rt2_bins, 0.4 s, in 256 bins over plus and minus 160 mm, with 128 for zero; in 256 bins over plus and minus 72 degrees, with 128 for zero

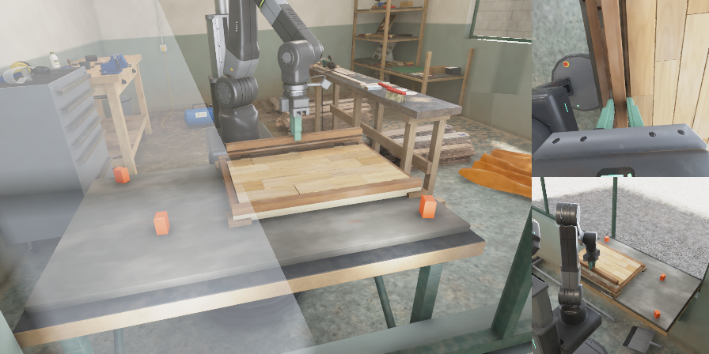R 368 127 893, 0 0 -100, 100 -1 0, 21. Base. Camera 1297 -157 1226, -88 18 -43, 22 97 -5

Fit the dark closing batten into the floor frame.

0 128 127 112 130 128 128 254 128 128 128
